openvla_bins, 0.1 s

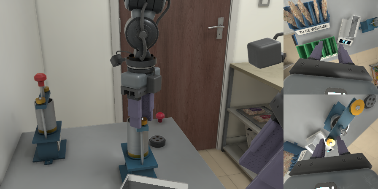R -1 59 664, 1 94 35, 57 -29 77, 40. L 142 100 336, -43 80 41, 22 -35 91, 50. Camera 496, -1 -94 -35

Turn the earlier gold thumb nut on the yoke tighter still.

128 128 128 128 89 114 107 128 128 128 128 128 128 137
